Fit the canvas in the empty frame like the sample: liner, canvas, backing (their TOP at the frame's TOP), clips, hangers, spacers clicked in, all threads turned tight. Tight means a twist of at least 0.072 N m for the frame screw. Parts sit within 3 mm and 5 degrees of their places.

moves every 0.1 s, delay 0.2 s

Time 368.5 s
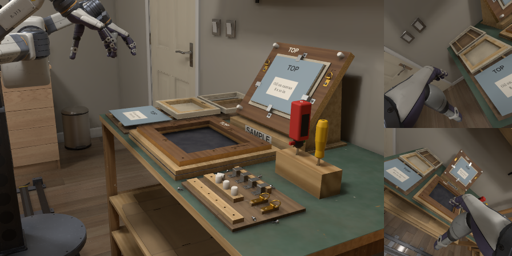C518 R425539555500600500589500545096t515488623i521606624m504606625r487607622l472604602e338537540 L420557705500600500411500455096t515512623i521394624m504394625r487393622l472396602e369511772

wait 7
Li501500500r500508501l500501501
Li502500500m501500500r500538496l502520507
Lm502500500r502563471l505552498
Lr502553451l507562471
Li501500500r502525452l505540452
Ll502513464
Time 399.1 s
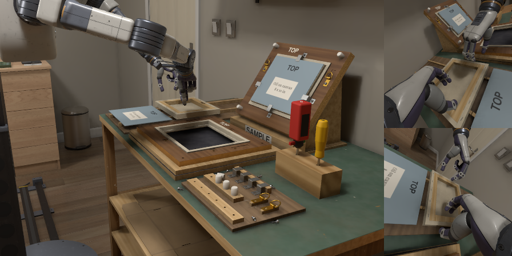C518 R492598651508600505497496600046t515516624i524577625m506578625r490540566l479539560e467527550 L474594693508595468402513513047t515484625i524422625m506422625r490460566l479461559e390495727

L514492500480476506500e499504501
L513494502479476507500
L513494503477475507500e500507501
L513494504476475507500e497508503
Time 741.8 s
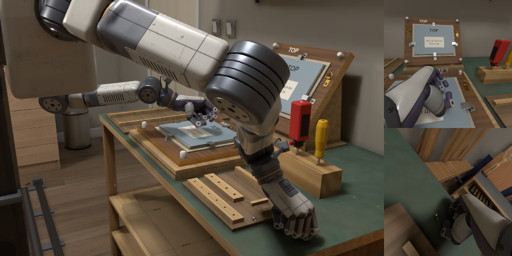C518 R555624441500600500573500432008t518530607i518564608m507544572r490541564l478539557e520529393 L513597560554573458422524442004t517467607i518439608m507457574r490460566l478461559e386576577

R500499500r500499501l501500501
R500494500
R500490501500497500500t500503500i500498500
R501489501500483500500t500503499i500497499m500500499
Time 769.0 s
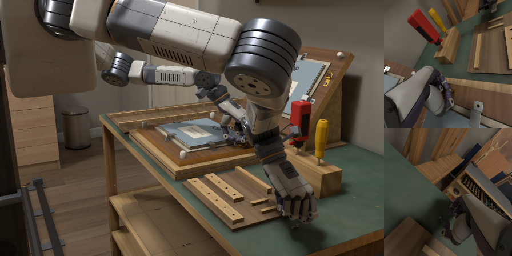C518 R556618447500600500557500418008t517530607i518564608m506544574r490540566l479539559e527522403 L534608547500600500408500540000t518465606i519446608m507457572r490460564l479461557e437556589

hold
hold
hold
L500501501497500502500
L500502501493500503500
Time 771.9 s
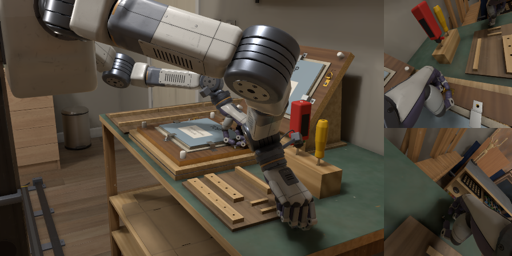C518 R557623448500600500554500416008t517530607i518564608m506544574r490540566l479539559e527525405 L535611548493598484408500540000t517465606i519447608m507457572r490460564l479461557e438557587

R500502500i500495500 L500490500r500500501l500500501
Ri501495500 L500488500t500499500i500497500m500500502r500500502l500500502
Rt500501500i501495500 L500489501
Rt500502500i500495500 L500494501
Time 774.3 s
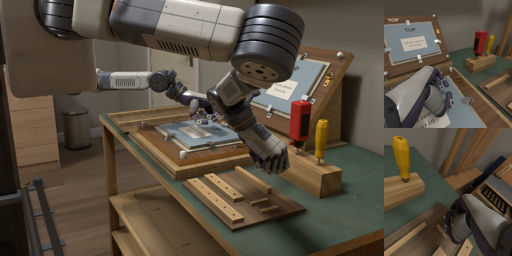C518 R546601477510597522582505444000t518538606i520552608m507545565r490541558l479541552e529517406 L515596560534580451407520468005t517467606i518439608m506457574r490460566l479461559e396564593

R478500558515475495500e500517514
R479500558516474496500e497522509
R480500559517474497500e498518510
R481500558517475499500e499514514
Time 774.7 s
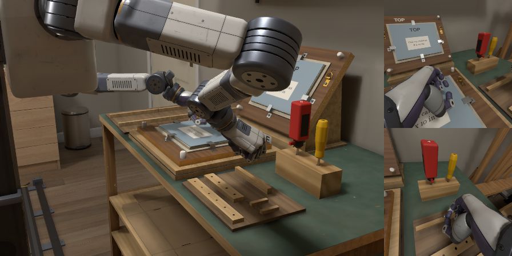C518 R537601499506590542596505474000t518538606i520552608m507545565r490541558l479541552e530522414 L514597560536579451408521466005t517467606i518439608m506457574r490460566l479461559e393565592

R481500559517475501500e500512517 L500500500500499500500
R481500559516474502500e499514520
R482500560516474503500 L500500500500500500500
R482501559516475504500
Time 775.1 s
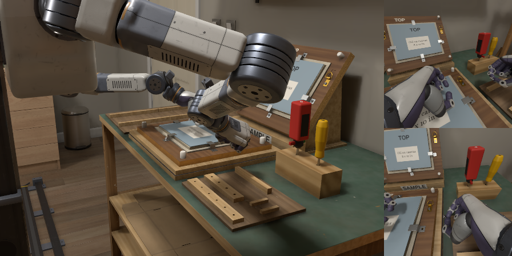C518 R527600528485576563598506516000t518538606i520552608m507545565r490541558l479541552e530528420 L514596560537579451409521465005t517467606i518439608m506457574r490460566l479461559e393565592

R485501552515478503500
R488501544513481503500
R492500532509486502500
R495500521506491501500
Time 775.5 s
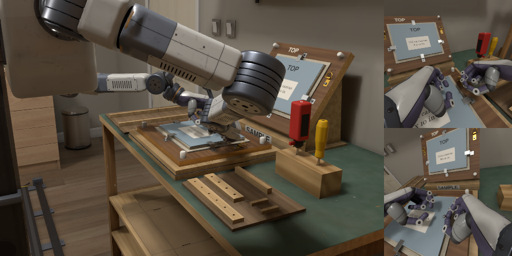C518 R518600551459561568587503550000t518538606i519552608m507545565r490541558l479541552e528537430 L514596560537579451409521465005t517467606i518439608m506457574r490460566l479461559e393566592

R498500511504496501500
hold
hold
hold
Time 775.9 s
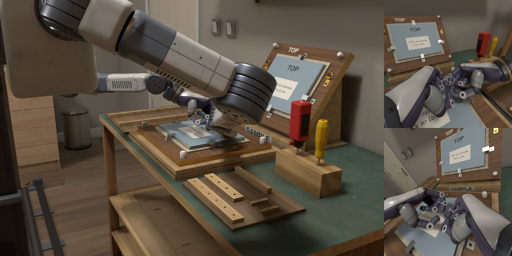C518 R515599559450554567580500560000t518538606i519552608m507545565r490541558l479541552e525543436 L514596560537579451409521465005t517467606i518439608m506457574r490460566l479461559e393566592

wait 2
L502500497501500501500
L504501495502500502500t500495500i500505500
hold
L502500499i500505500
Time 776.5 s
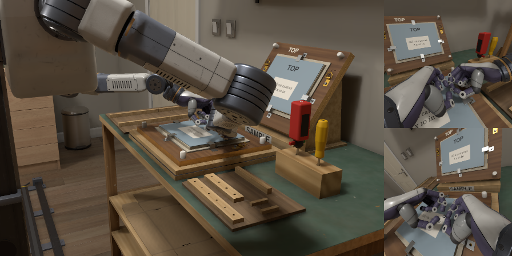C518 R515599559450554567580500560000t518538606i519552608m507545565r490541558l479541552e525543436 L514597560536579451408520465005t517467606i518439608m506457574r490460566l479461559e393566591

Li501506499
L500500500t500504500i501506499
Lt500502499i500501499m500500499
Lm500500498r500500499l500500499
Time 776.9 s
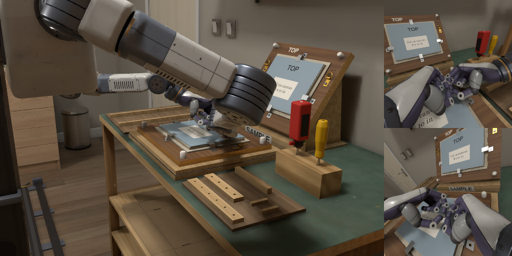C518 R515599559450554568580500560000t518538606i519552608m507545565r490541558l479541552e525543436 L515597559535580452408520466000t517463607i519444608m506457574r490460566l479461559e394567591

Rt501503499i501496497r500501500 Lt500498499i500501499
Li500501500m500500498r500500498
Ll500500499
hold
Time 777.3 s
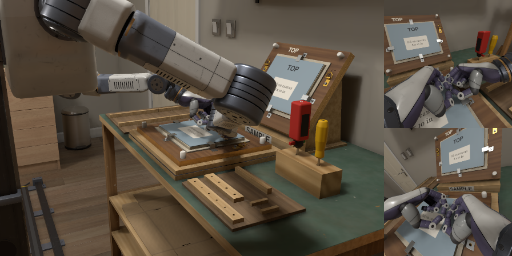C518 R515599559450554568580500560000t518538606i520552608m507545565r490542558l479541552e525543436 L515597559535580452408520466000t517465606i519446608m506457573r490460565l479461559e394567591

hold
Rt500502499i500498499
Rt500500499i500500501
Rt500498500i500502500
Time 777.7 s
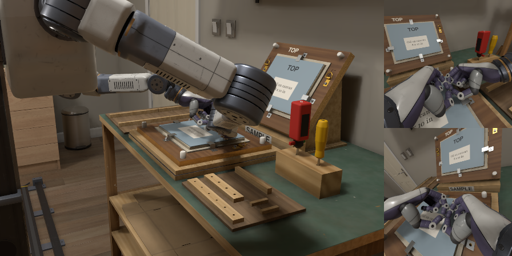C518 R515599559450554568580500560000t518537606i520551607m507545565r490542558l479541552e525543436 L515597559535580452408520466000t517465606i519446608m506457572r491460564l479461558e394567591

Rt500495500i500505500 Li500502499
Rt500493501i499509500m500499502r500500502l500499502
Rt500497500m500499505r500500503
Ri499505500m500499507r500500504l500499505
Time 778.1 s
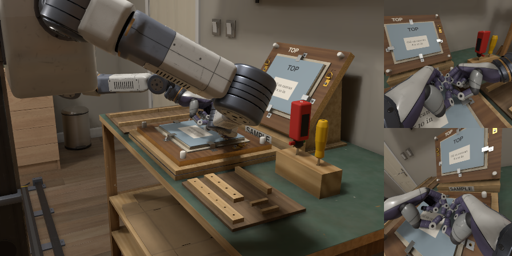C518 R515599559450554568580500560000t518535606i520554607m507545565r490542558l479541552e525543436 L515597559535580452408520466000t517465606i519446608m506457572r491460564l479461558e394567591

Ri499502500m500500506r500501503
R501501499m500500504r500500502l500499504
R503501497r500500502l500500502
R505500494m500500502
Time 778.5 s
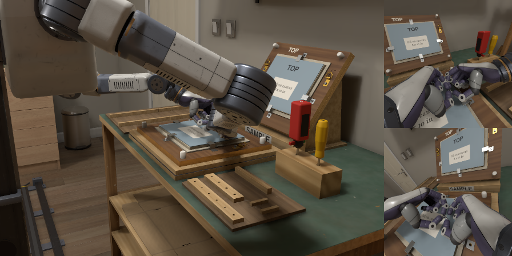C518 R515599559450554568580500560004t518532606i519561607m507544572r490542562l478540557e525543436 L515597559535580452408520466000t517465606i519446608m506457571r491460564l479461558e394567591

R506497493r500499501l501500501
R505494493r500499501
R504494494
R502496496r500499501
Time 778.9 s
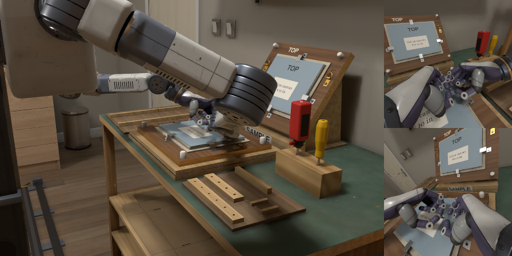C518 R517599557450554568580500559005t518533606i518561607m507544574r490542564l478539559e525543434 L515597559535580452408520466000t517465606i519446608m506457571r491460564l479461558e394567591

hold
Rr500499501
hold
hold
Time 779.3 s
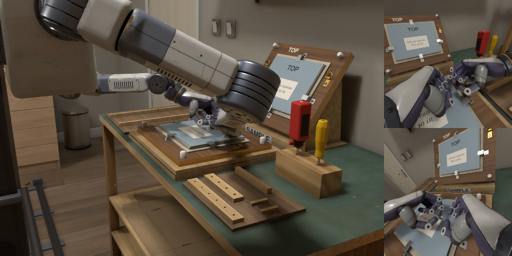C518 R518597555450554568580500560005t518532606i518561607m507544574r490540566l479539559e526541432 L515597559535580452408520466000t517465606i519446608m506457571r491460564l479461558e394567591

hold
R502500488496501497500
R505500475491501495500
R508499461487502492500
R509500452484503490500e516447486
R509500448482503489500e513445487
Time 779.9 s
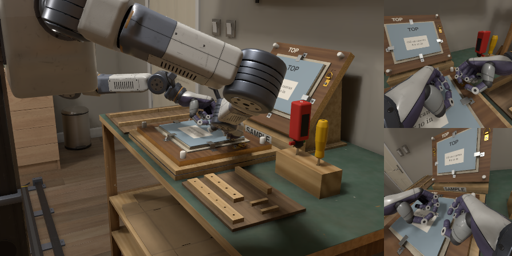C518 R520598548454562563581501559005t518532606i518562607m507544574r490540566l479539559e528536430 L515597559535580452408520466000t517465606i519446608m506457571r491460564l479461558e394567591

R510500448481503489500
R509500448481503489500e503464482
R509500448481503489500e499477476 L500500499502500501500
R509501447481503489500e495490471 L501501493506498505500
